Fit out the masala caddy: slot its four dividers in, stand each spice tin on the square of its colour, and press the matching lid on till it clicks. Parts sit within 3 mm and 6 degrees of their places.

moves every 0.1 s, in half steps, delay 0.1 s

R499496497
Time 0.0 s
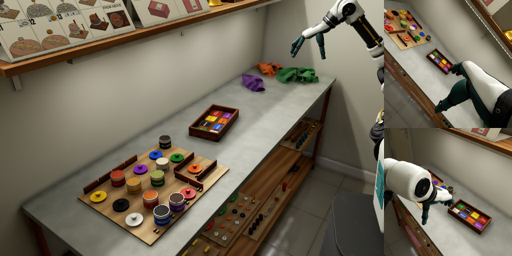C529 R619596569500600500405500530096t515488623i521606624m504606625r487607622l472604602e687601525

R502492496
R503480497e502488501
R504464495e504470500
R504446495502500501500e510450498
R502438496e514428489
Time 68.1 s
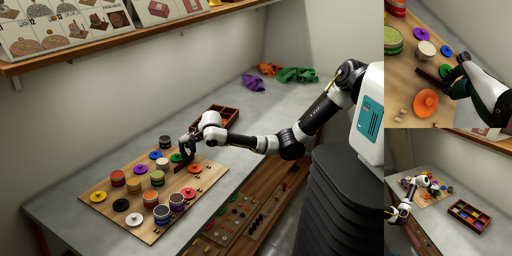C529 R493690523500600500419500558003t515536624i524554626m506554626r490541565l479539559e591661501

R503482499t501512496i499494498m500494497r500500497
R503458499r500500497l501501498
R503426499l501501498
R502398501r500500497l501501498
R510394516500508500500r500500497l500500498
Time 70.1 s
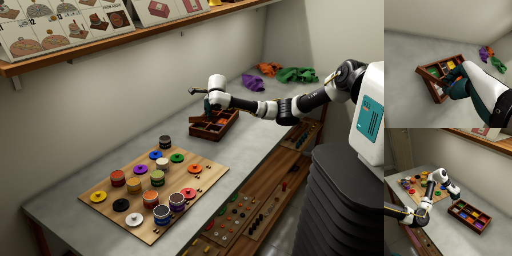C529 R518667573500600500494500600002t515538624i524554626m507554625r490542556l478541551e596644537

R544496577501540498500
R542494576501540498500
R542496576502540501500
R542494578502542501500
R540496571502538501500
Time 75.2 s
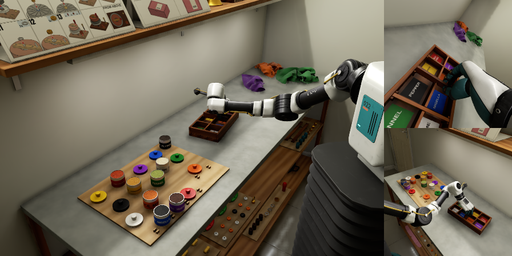C529 R534683602501600508544492589001t515537624i523554625m506554626r490543556l478541551e596640540

R501500498
R503502497
hold
hold
hold
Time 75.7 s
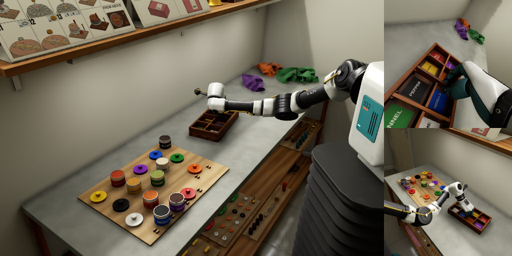C529 R534684602501600506544494589001t515537624i523554625m506554626r490543556l478541551e596640540

R503502497
R503508497
R503514499
R503512499
hold
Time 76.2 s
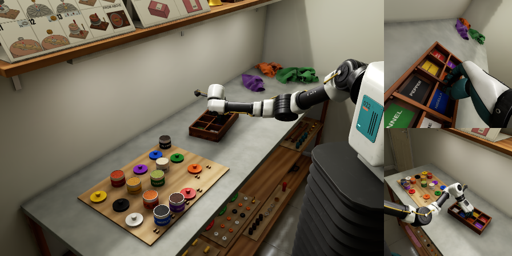C529 R534686602501600506544494589001t515537624i523554625m506554626r490543556l478541551e596641540

R502500496
Rt500511496i499494498
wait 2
R503496497t500505499i499497499m500497499
R503494497t500500501i499500500m500499500
R503492499t500498500i500502500m500502500
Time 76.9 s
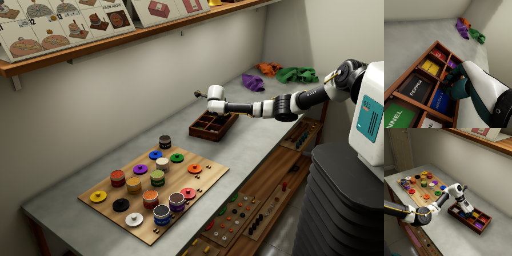C529 R534687602501600506544494589002t515537624i523554626m506554626r490543556l478541551e595641539

R501488498t500496500i500504500m500504500
R502466496t500490499i501512499m500513499r500499502l500499502
R501438494500498500500t500478500i500521500m500523500r500497503l500499504
R492410483500492500500t500473500i500528500m500528500r500498506l500499503
R478400466500486500500t500480500r500499504l501499505
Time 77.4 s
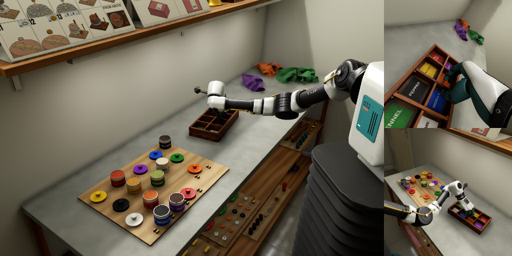C529 R534680602501600506544494590035t515521625i524571625m506572626r490541558l478540554e596640541

R459418440500474500500t500490500
R443450417498466499500r500500502l501499504
R434478402498458499500r500500502l500500502
R431490401498458499500r500500502
R432498399498458499500r500500502l500500501
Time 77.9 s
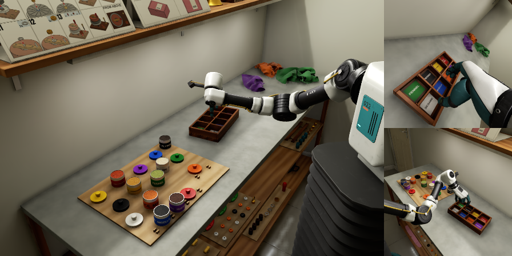C529 R522667585500600506520494598066t515506625i523587625m506587626r490540563l478539559e594640539

R431498401498458499500r500500502
R433498402498458499500r500500502
R431496401498456499500
R431498401498456499500
R431498401498456499500
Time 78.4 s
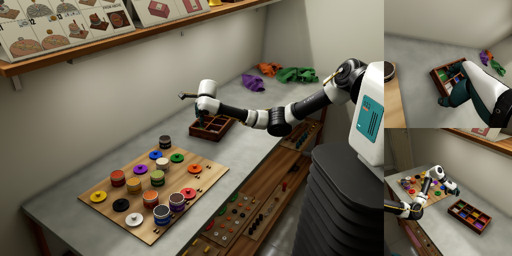C529 R505667562499600504485496599066t515506625i523587625m506587626r490540566l478539560e585648523

R433498402498458499500
R433496402498458499500
R433496402498458499500
R433496402498458499500
R433498402498458499500
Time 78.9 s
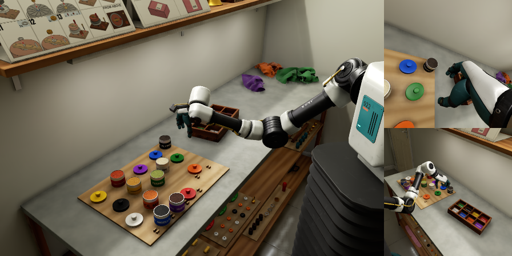C529 R489667539500600503452498588066t515506625i523587625m506587626r490540566l478539560e576649506

R433496402498458499500
R433498402498458499500
R434496402497458501500
R444496415497464501500
R455496434497472501500
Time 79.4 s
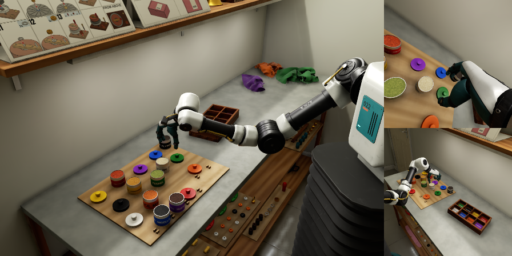C529 R473667516500600501425499566066t515506625i523587625m506587626r490540566l478539560e568645491

R475496462498484499500
R490496482
hold
hold
hold
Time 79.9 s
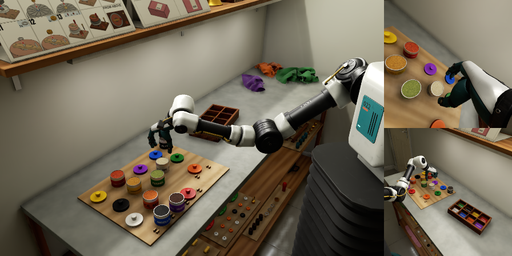C529 R468667509500600500419500559066t515506625i523587625m506587626r490540566l478539560e564641486

hold
hold
R503498499
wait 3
R503524503
R502552505
R502578505
